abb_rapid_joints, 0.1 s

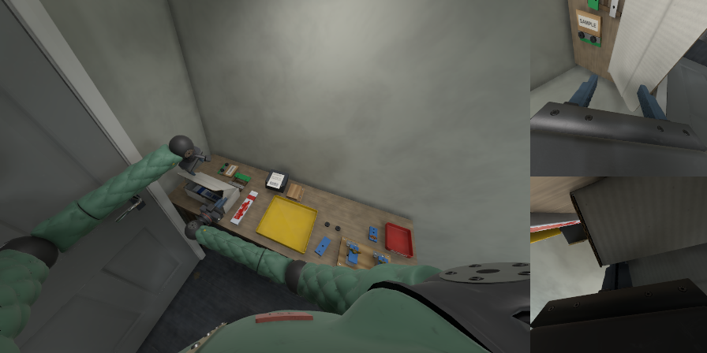R joints 20 -3 -55 75 -73 -96 94, 738 71 95, 73 -68 -4, 68 73 5, 2. L joints 51 38 -60 103 -139 83 -71, 841 170 260, 43 -2 -90, -74 56 -36, 71. Torso joints 906. Base. Head -13 46. Camera 143 -13 865, 67 -16 -73, -22 -97 0
T_ROB_R: MoveAbsJ [19.8,-3.0,-54.8,74.7,-73.1,-96.1,94.5], vmax, fine, tool0;
T_ROB_R: g_MoveTo 2.0;
T_ROB_L: MoveAbsJ [50.8,38.3,-59.5,103.2,-138.7,83.5,-70.6], vmax, fine, tool0;
T_ROB_L: g_MoveTo 71.0;
Set_torso [905.9];
Set_base [0.0,0.0,0.0];
Set_head [-13.0,46.1];

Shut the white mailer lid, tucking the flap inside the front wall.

T_ROB_R: MoveAbsJ [19.9,-2.9,-55.0,74.6,-73.4,-96.3,94.7], vmax, fine, tool0;
T_ROB_R: g_MoveTo 0.0;
T_ROB_L: MoveAbsJ [53.4,36.2,-62.8,98.3,-141.0,84.2,-75.4], vmax, fine, tool0;
Set_base [0.1,-0.1,0.0];
